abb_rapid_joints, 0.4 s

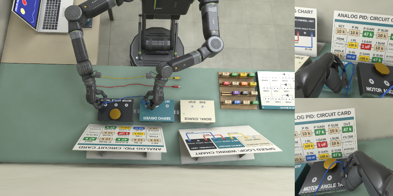R joints 94 61 -87 79 88 -36 54, 677 -343 912, 26 59 -76, 92 -38 2, 3, tips 18 33 107, 18 57 108, 6 45 64, -10 42 57, -22 41 52. L joints 92 7 -83 72 39 -59 111, 678 -113 913, 25 -60 -76, -93 -37 -2, 3, tips 17 -33 107, 19 -58 109, 7 -45 63, -10 -43 56, -22 -42 51. Torso joints 193. Base. Camera 948 -136 2066, -26 3 -97, -1 100 3
T_ROB_R: MoveAbsJ [94.5,61.0,-86.8,78.8,87.9,-35.8,54.2], vmax, fine, tool0;
T_ROB_R: g_MoveTo 3.2;
T_ROB_R: Set_thumb [17.7,32.7,107.1];
T_ROB_R: Set_index [18.4,57.2,108.2];
T_ROB_R: Set_middle [6.4,44.8,63.7];
T_ROB_R: Set_ring [-9.9,41.9,56.7];
T_ROB_R: Set_little [-21.7,41.2,51.6];
T_ROB_L: MoveAbsJ [92.0,6.8,-82.6,72.4,39.2,-59.4,110.9], vmax, fine, tool0;
T_ROB_L: g_MoveTo 2.8;
T_ROB_L: Set_thumb [16.7,-33.4,106.6];
T_ROB_L: Set_index [18.5,-57.8,108.6];
T_ROB_L: Set_middle [6.6,-44.6,63.0];
T_ROB_L: Set_ring [-10.1,-42.9,55.9];
T_ROB_L: Set_little [-22.2,-41.6,50.9];
Set_torso [193.4];
Set_base [0.0,0.0,0.0];

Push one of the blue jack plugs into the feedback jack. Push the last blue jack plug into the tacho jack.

T_ROB_R: MoveAbsJ [93.0,61.7,-87.1,80.1,85.2,-32.2,55.5], vmax, fine, tool0;
T_ROB_R: g_MoveTo 0.3;
T_ROB_R: Set_thumb [18.2,37.8,104.1];
T_ROB_R: Set_index [19.4,51.2,105.2];
T_ROB_R: Set_middle [6.5,44.9,63.8];
T_ROB_R: Set_ring [-10.1,41.5,57.2];
T_ROB_R: Set_little [-21.4,41.2,51.6];
T_ROB_L: MoveAbsJ [92.2,6.8,-84.5,72.2,38.9,-58.9,111.6], vmax, fine, tool0;
T_ROB_L: g_MoveTo 0.0;
T_ROB_L: Set_thumb [16.9,-36.4,104.5];
T_ROB_L: Set_index [19.3,-52.7,106.3];
T_ROB_L: Set_middle [6.6,-44.6,63.6];
T_ROB_L: Set_ring [-10.2,-43.1,55.8];
T_ROB_L: Set_little [-21.6,-41.5,50.9];
Set_base [0.0,-0.1,0.0];
